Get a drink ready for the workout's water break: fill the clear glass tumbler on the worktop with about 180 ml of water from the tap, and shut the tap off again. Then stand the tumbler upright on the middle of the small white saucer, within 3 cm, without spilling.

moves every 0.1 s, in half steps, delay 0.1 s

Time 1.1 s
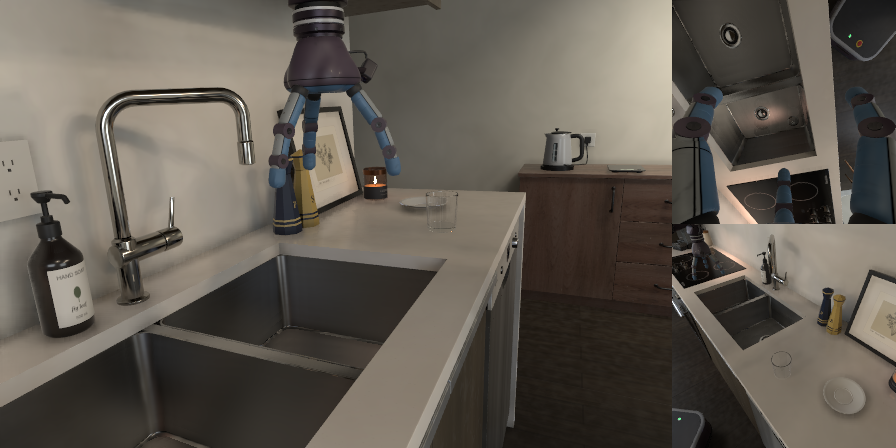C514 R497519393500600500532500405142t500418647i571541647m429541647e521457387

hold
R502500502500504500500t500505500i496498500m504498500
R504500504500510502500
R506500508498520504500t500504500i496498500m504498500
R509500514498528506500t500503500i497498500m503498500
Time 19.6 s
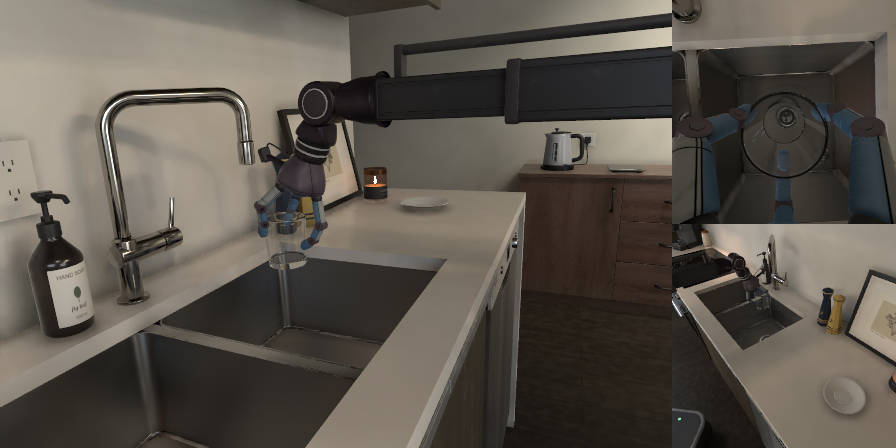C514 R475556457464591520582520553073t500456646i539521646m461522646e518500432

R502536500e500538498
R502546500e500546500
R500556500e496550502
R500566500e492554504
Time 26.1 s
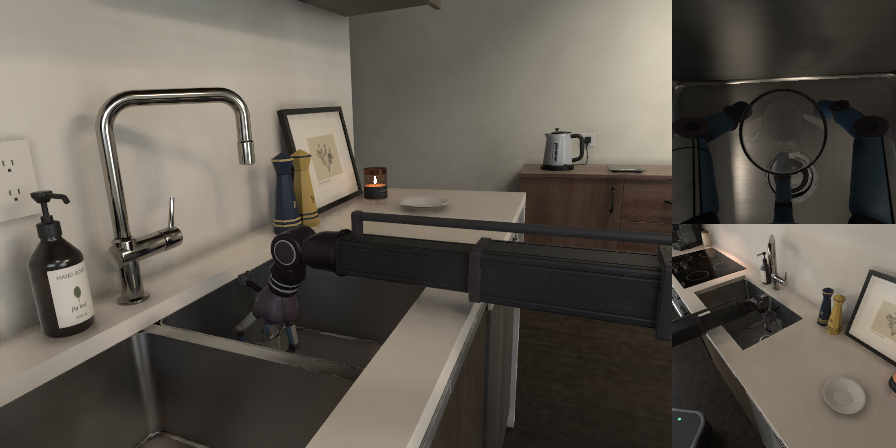C514 R457619467465591521582520553087t500448647i545524647m456524646e500563442

R547500474t500484500i514510500m485510500
R559500466
R565500462
R561500464
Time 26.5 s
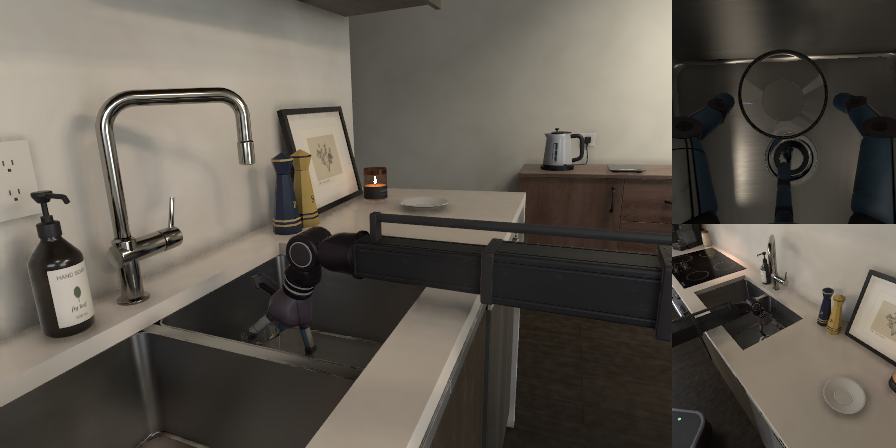C514 R466619462465591521582520553123t500430647i560535647m440535647e508563438

R551500472
R535500481
R518500491
hold
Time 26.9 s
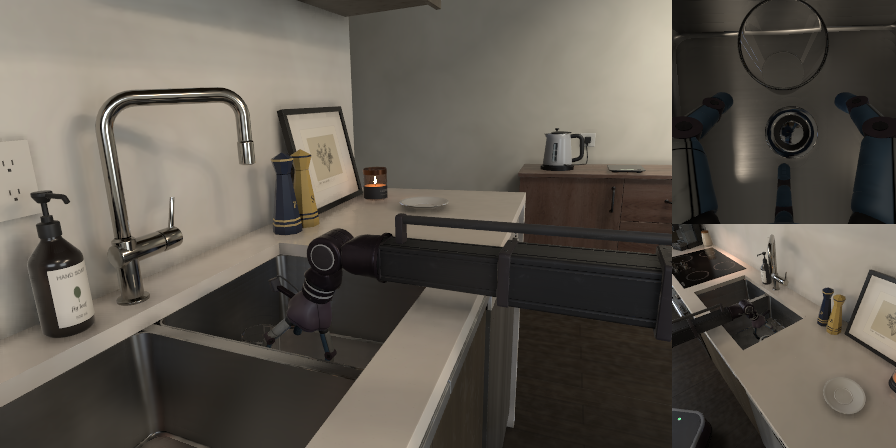C514 R474619457465591521582520553125t500430647i561535647m439535646e517563433

hold
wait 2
R500494500e500494500
R500482500e500482500
R500470500e500470500
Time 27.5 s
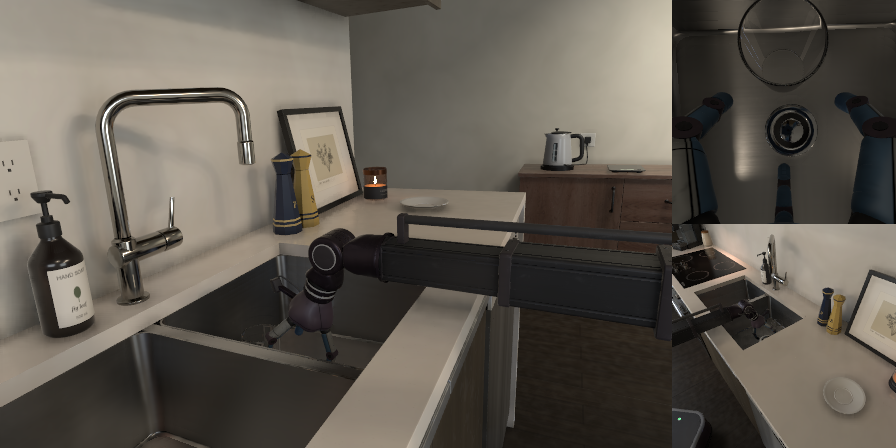C514 R475618457465591521582520553125t500430647i561535647m439535646e518562432

R500458498e500458498
R500448500e502452498
R500438500e506448496
R500432500e508446496
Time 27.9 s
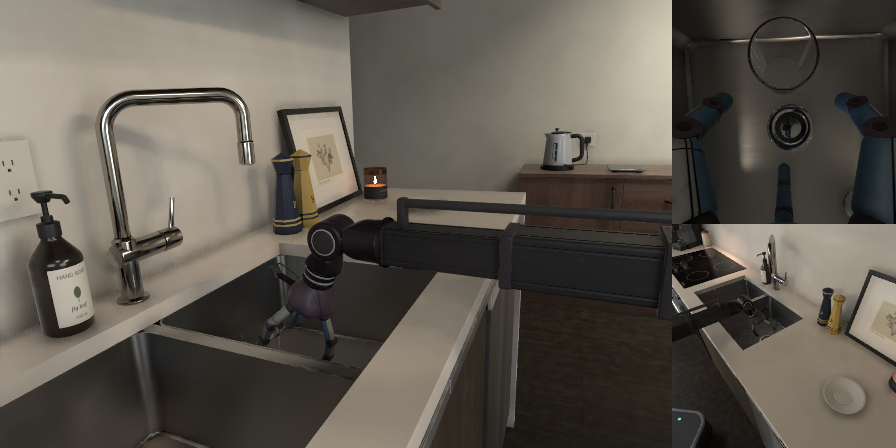C514 R475610457464591521582520553125t500430647i561535647m439535646e518553432

R500434500e506446496
R500434500e504446498
R500438500e500446500
R500434500e502446498
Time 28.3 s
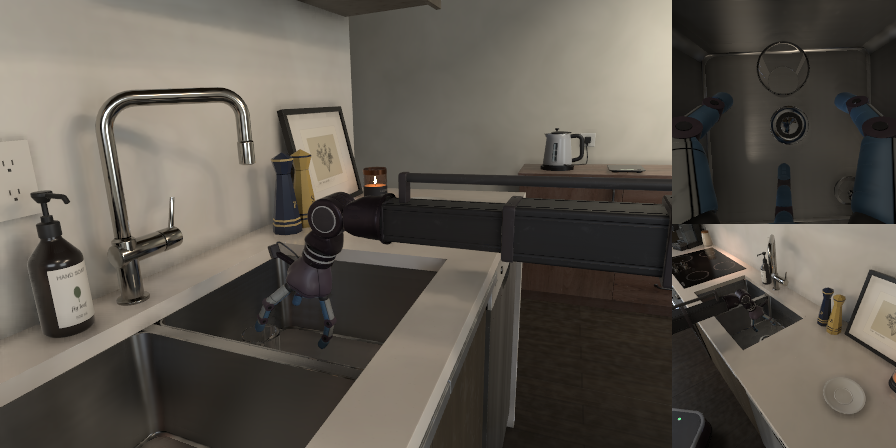C514 R475600457463591522582520554125t500430647i561535647m439535646e519546432

R500436500e502446498
R500436500e502446498
R500436500e500446500
R500436500e500446500
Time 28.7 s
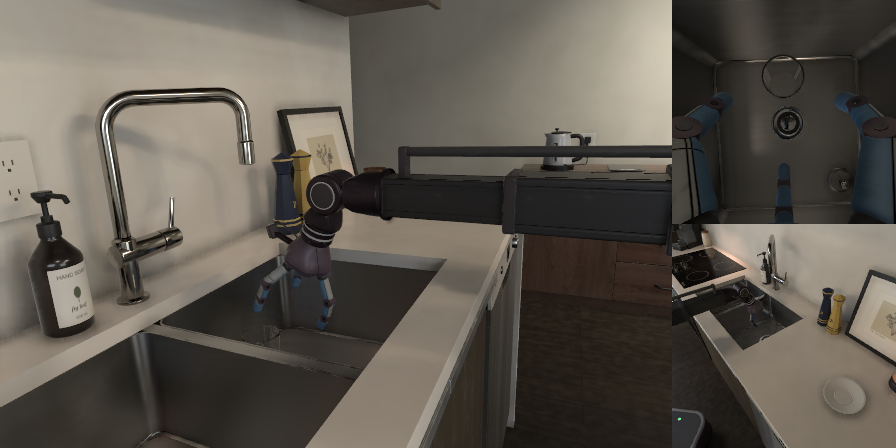C514 R475589457463591522582520554125t500430647i561535647m439535646e519533432

R500438500e500446500
R500436500e500446498
R500436500e502446498
R500436500e502446498
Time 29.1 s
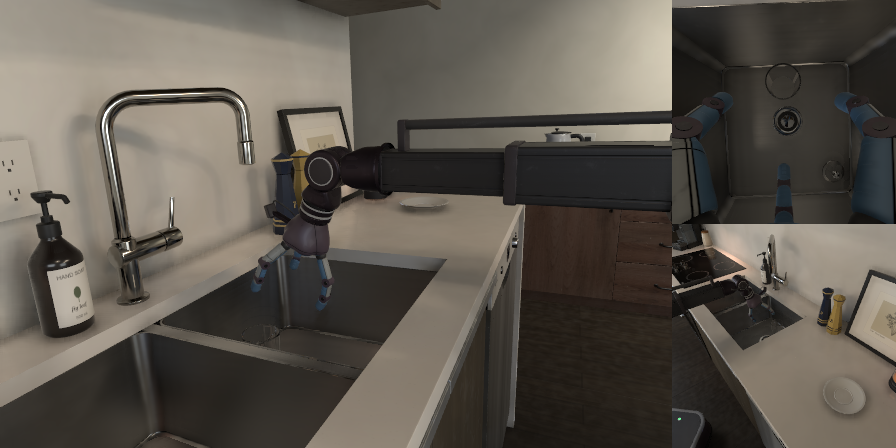C514 R475579457463591522582520554125t500430647i561535647m439535646e519523432

R500436500e500446500
R500438500e500446500
R500436500e502446498
R500438500e500446500
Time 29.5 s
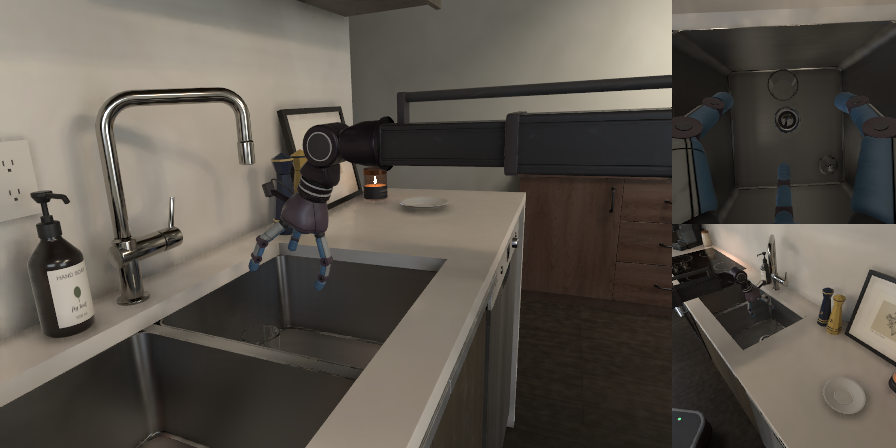C514 R475570457463591521582520554125t500430647i561535647m439535646e519516432

R500444500e496446502
R500456500e494452504
R500470500e496468502
R500486500e498484500
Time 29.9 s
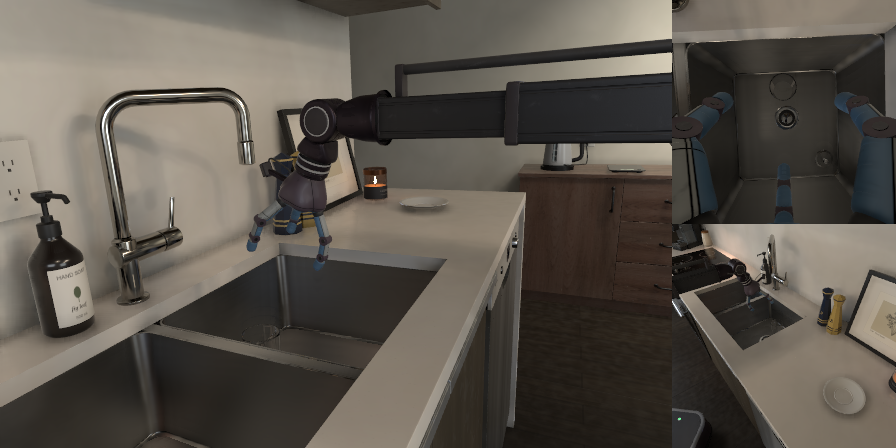C514 R475561457465591521582520553125t500430647i561535647m439535646e518505432

hold
hold
R492498488504498500500t500504500i499499500m502499500
R485494475510496502500t500509500i494496500m507496500
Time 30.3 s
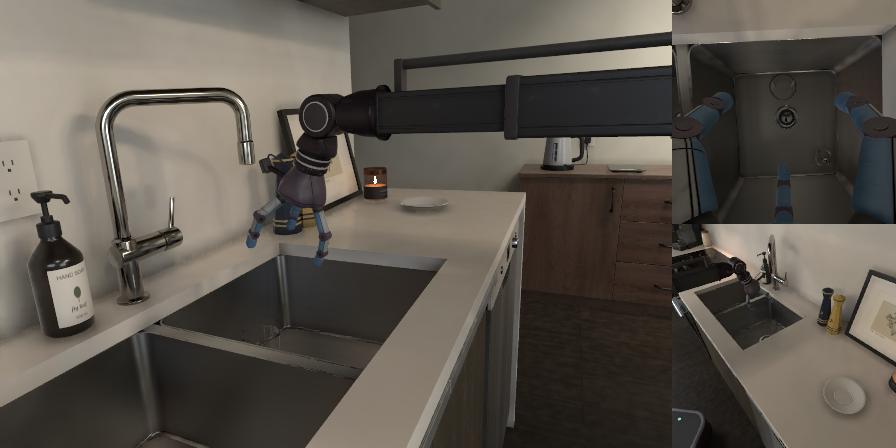C514 R475560457465591521582520553125t500430647i561535647m439535646e518504432

R476488457518494503500t500513500i490494500m511494500
R468484445524492505500t500509500i490495500m511494500
R457478428530488505500t500505500i490495500m511494500
R445470420534486507500t500503500i490494500m511494500
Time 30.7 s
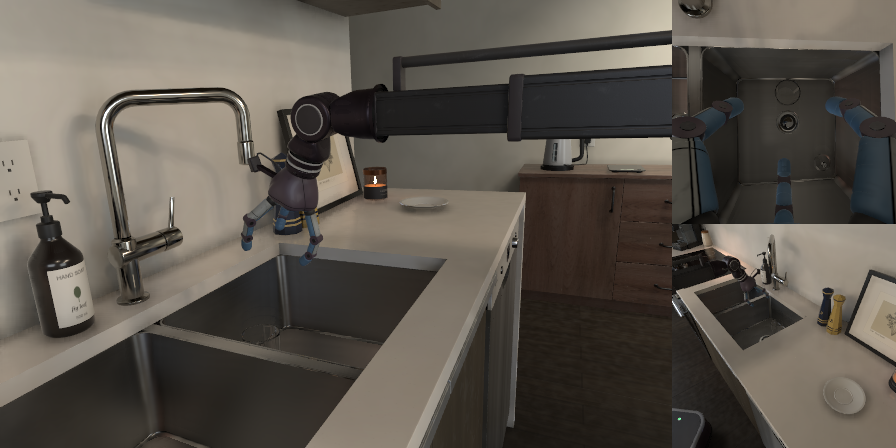C514 R470558449462588529580515559100t500442647i551530647m450529646e516504423

R428466441536486507500t500504500i490494500m511494500
R413464479536486507500t500507500i490494500m510494500
R401466522532488505500t500508500i490494500m510494500
R398468548528488505500t500509500i490494500m510494500
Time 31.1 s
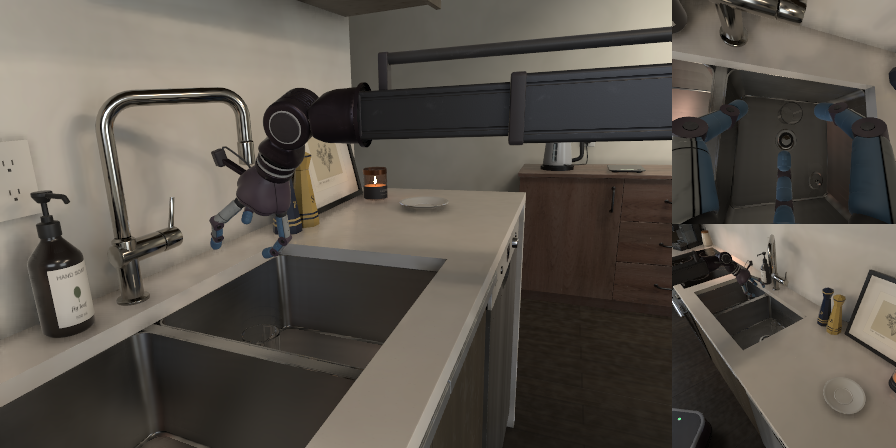C514 R457552442455578544574504567078t500448647i539523647m463522646e509504407

R400470560526490505500t500510500i491495500m504497500
R404470563524490505500t500512500i495497500m504497500
R412472557522492505500t500512500i497498500
R424474547520492505500t500505499i491495498m509495498
